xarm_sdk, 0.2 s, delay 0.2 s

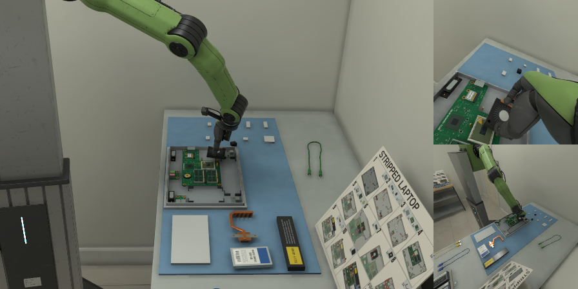R 90 -583 70, 0 21 -98, 96 -28 -6, 25, tips 15 20 124, 16 75 125, 6 44 63, -10 42 56. Base. Camera -1443 -227 978, 85 -20 -49, -21 -98 4
arm.set_servo_cartesian([90.5, -582.6, 69.9, -176.5, -11.6, 73.2])
arm.set_gripper_position(220)
arm.move_thumb(15.1, 19.6, 124.1)
arm.move_index(15.9, 74.6, 125.0)
arm.move_middle(6.3, 44.3, 63.4)
arm.move_ring(-10.0, 42.2, 56.3)
base.move(0.0, 0.0, 0.0)

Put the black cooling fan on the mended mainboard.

arm.set_servo_cartesian([89.6, -583.1, 69.6, -176.5, -11.6, 73.2])
arm.set_gripper_position(85)
arm.move_thumb(15.9, 30.8, 122.1)
arm.move_index(16.6, 64.9, 123.3)
arm.move_middle(6.3, 44.4, 63.4)
arm.move_ring(-9.9, 41.4, 56.8)
base.move(-35.3, -2.3, 7.5)
